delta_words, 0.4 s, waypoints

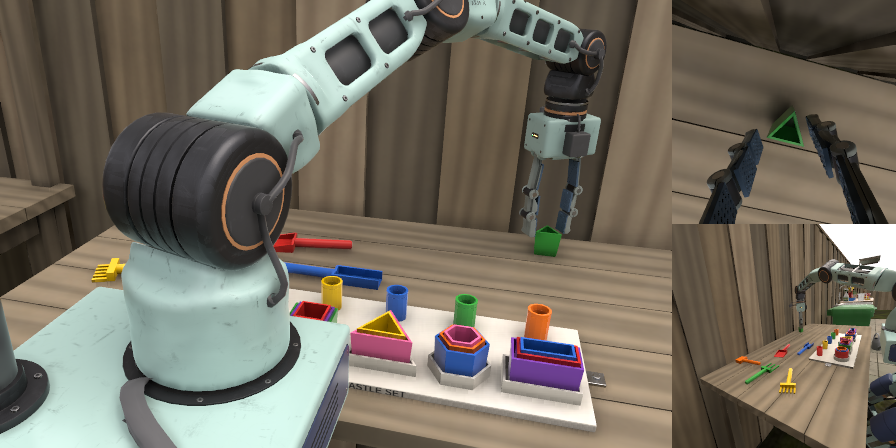R 364 381 922, 0 100 0, 97 0 25, 53. Base. Camera 1202, 0 39 92, 100 -1 0

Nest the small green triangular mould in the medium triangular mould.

R right 0 tipaway 0 close 19 B500500500
